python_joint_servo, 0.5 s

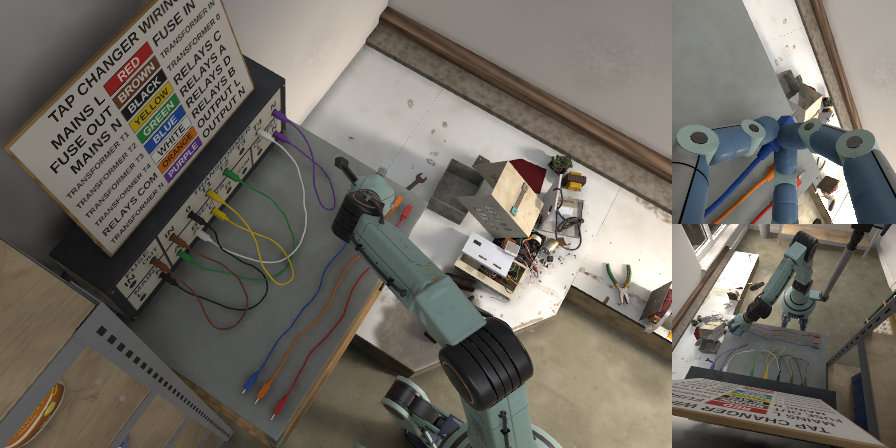R joints 25 8 98 -45 44 147, 475 -349 59, 13 -68 -73, -80 -50 33, 4, tips 0 -13 145, 3 2 141, -10 7 146. Torso joints 20. Base. Camera 298 244 1246, 16 -36 -92, -84 -54 7
arm.servo_j([0.428, 0.140, 1.715, -0.783, 0.767, 2.565])
arm.gripper.move(0.004)
arm.move_thumb(0.000, -0.013, 0.145)
arm.move_index(0.003, 0.002, 0.141)
arm.move_middle(-0.010, 0.007, 0.146)
torso.move(0.020)
base.move(0.000, 0.000, 0.000)

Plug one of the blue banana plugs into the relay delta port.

arm.servo_j([0.508, 0.006, 1.670, -0.294, 0.621, 1.988])
arm.gripper.move(0.000)
arm.move_thumb(0.000, -0.003, 0.140)
arm.move_index(0.002, 0.001, 0.141)
arm.move_middle(0.001, -0.008, 0.136)
